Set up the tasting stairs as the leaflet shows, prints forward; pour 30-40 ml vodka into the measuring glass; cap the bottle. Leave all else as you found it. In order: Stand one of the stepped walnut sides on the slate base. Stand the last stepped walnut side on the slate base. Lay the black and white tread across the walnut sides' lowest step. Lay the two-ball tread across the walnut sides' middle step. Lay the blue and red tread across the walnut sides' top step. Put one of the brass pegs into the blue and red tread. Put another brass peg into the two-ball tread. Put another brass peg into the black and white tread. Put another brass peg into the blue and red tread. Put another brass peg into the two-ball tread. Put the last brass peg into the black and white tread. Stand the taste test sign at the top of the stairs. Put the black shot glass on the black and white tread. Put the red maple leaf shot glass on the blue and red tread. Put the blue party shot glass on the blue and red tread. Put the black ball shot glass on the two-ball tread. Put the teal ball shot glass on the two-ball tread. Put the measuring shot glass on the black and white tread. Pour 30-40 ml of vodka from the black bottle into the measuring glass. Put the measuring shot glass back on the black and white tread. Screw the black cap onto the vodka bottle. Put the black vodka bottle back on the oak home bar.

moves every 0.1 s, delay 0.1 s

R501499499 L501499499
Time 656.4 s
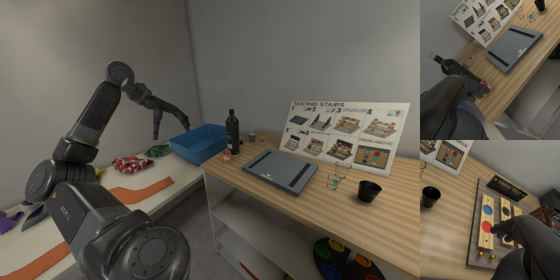C525 R607562285500600500590500545096t515488623i521606624m504606625r487607622l472604602e590521194 L459543367500600500410500456096t515512623i521394624m504394625r487393622l472396602e404548315 E564521

E492500
E472501
R500500499 E441502
E408503
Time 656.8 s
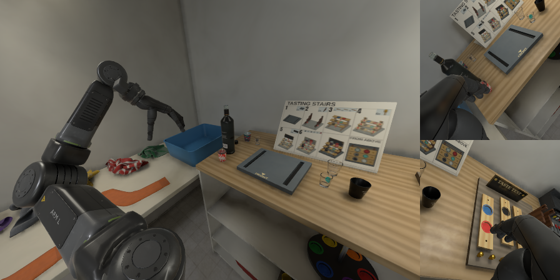C525 R604562291500600500587500550096t515488623i521606624m504606625r487607622l472604602e592521199 L451543364500600500413500450096t515512623i521394624m504394625r487393622l472396602e399548310 E561521

E379503
E357504
E344504
E342504
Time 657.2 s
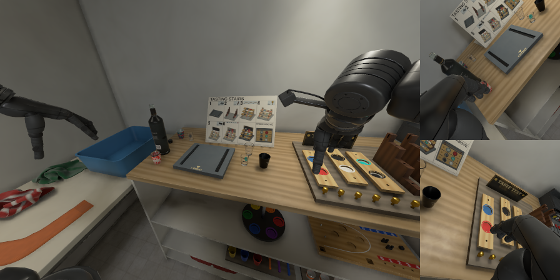C529 R559560333500600500552500586096t515488623i521606624m504606625r487607622l472604602e593519247 L390541323500600500448500414096t515512623i521394624m504394625r487393622l472396602e371547250 E532522

E351504
E369504
E397503
E431502
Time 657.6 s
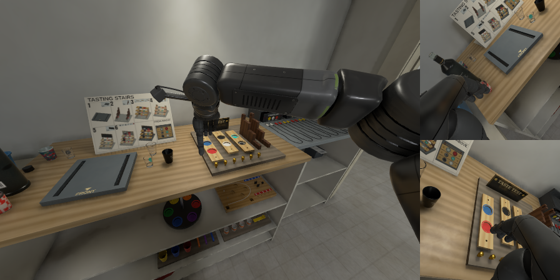C531 R485560347500600500492500600096t515488623i521606624m504606625r487607622l472604602e563518297 L354540241500600500508500400096t515512623i521394624m504394625r487393622l472396602e381546170 E496523

hold
hold
hold
hold
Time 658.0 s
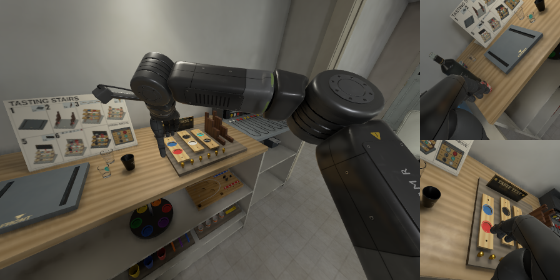C531 R464560343500600500475500597096t515488623i521606624m504606625r487607622l472604602e550518307 L353540215500600500525500403096t515512623i521394624m504394625r487393622l472396602e392546150 E486523

hold
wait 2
R522497497500498500500
R544496493501496501500
R556494491502496501500
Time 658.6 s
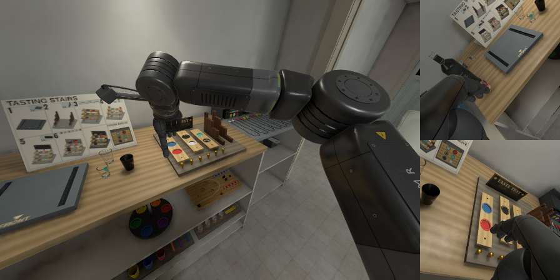C531 R467559342501600500474500596096t515488623i521606624m504606625r487607622l472604602e553518307 L354541215500600500525500403096t515512623i521394624m504394625r487393622l472396602e393546150 E486523

R555495491501496501500e555501492
R553495490501495500500e552503489
R553495490501495500500e554507486
R553496491501495500500e552511484
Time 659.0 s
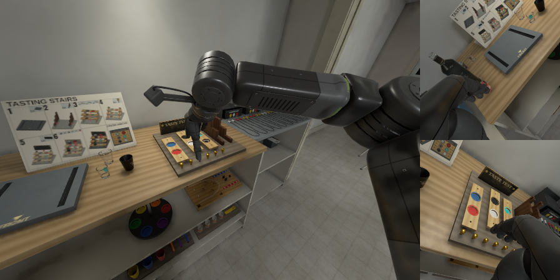C531 R491557338499600503467497594096t515488623i521606624m504606625r487607622l472604602e576519305 L353540215500600500525500403096t515512623i521394624m504394625r487393622l472396602e392546150 E486523

R554496492500495500500
R554496491500495500500
R554495491501496500500
R553495491501496500500
